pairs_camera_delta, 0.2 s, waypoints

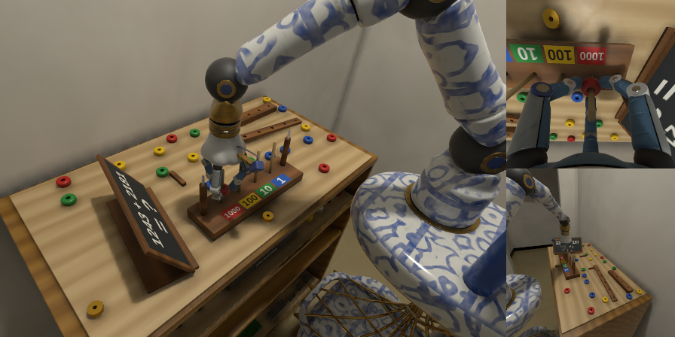R -69 41 691, -10 76 64, -95 12 -29, 30, tips 0 -23 146, 21 12 146, -19 11 146. Base. Camera 570, 10 -76 -64

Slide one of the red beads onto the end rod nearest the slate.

position x=+8 y=-41 z=-30 rotation rx=+0.0 ry=+0.1 rz=-0.1 grip=+4 thumb thumb_x=+0 thumb_y=-3 thumb_z=+0 index index_x=+1 index_y=+1 index_z=+0 middle middle_x=-2 middle_y=+1 middle_z=+0 | base forward=+0 left=+0 turn_left=+0.0
